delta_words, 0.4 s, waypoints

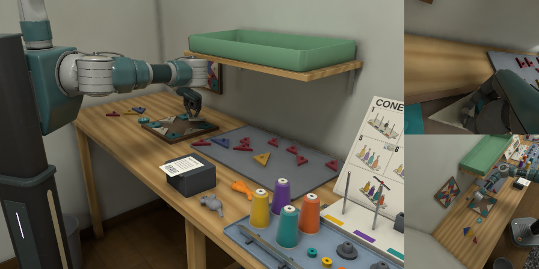R -53 506 1444, 0 100 1, 99 0 -12, 1, tips 16 34 124, 16 57 125, 6 44 67, -10 42 59, -22 40 54. Base. Camera 558, -1 39 92, 100 3 0

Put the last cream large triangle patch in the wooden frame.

R right 1 down 17 away 1 cw 2 close 1t501504499i501496499m500500500r500500500l501500499 B500500500
